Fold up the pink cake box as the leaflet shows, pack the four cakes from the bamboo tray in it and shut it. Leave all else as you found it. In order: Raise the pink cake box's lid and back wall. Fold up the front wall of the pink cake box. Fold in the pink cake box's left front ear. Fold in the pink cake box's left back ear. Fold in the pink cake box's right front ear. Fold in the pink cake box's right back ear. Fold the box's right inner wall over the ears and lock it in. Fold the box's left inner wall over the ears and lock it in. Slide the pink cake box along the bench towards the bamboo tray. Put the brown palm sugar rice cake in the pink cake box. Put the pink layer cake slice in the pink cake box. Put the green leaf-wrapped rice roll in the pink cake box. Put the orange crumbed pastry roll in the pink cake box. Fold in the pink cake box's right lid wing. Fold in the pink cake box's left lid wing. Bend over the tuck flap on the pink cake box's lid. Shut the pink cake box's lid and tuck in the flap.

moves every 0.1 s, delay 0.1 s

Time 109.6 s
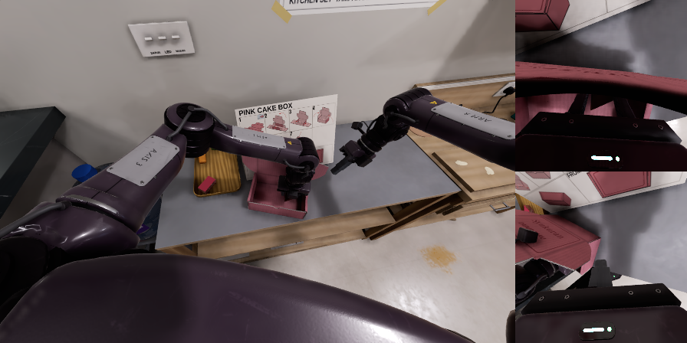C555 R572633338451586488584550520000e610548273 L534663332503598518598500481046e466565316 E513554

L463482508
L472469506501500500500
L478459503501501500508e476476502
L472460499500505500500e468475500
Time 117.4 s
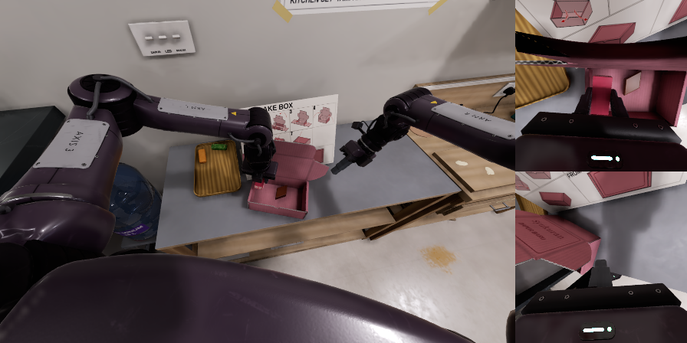C555 R572633338451587488584550520000e611548273 L509644336504598520597500478032e437552317 E513554

L498499499
hold
hold
hold
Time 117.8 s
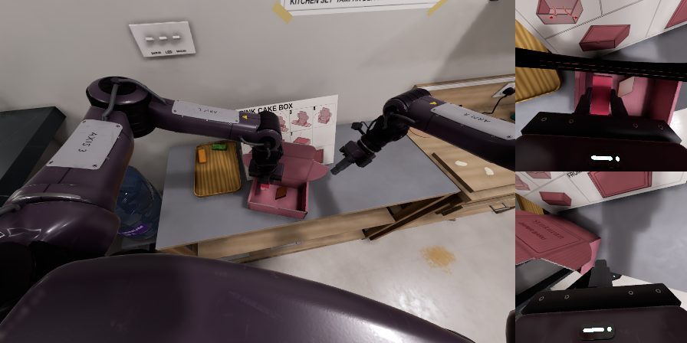C555 R572633338451587488584550520000e611548273 L512645336504598520598500481032e440553318 E513554

hold
hold
hold
hold
hold
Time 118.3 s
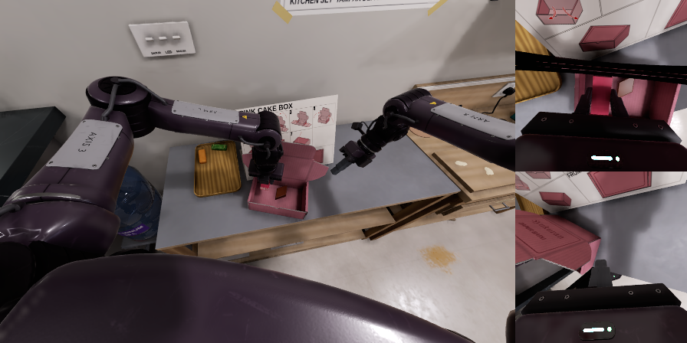C555 R572633338451587488584550520000e611548273 L511645336504598520598500480032e439553318 E513554

L498500500
hold
L498499499
hold
L499499499
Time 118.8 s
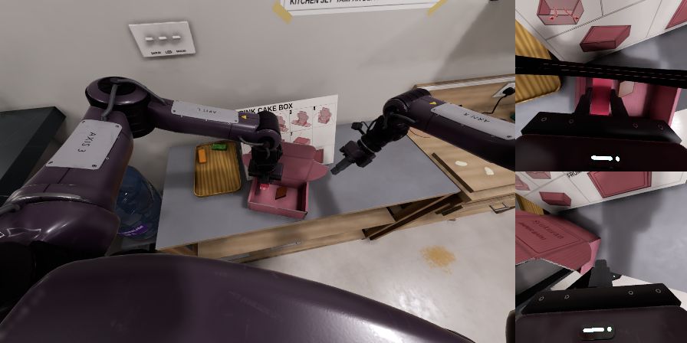C555 R572633338451587488584550520000e611548273 L511646336504598520598500480032e439553318 E513554

hold
L499508500500500501500
L499524500499500501500
L500534500498500500500
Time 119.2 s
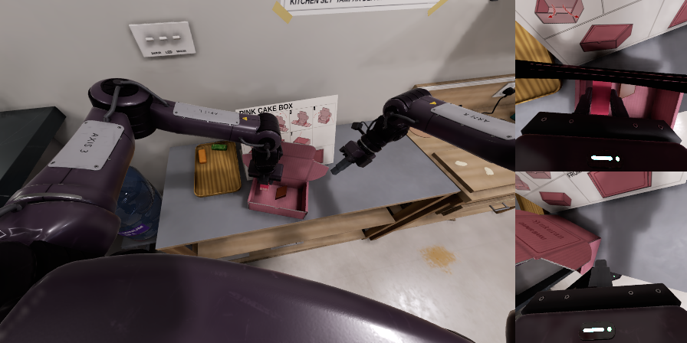C555 R572633338451587488584550520000e611548273 L511649337503598520598501480032e439553318 E513554

L500534500498500500500
L499528500
L499520499500500500500e507508500
L499511498500500500513e505504500
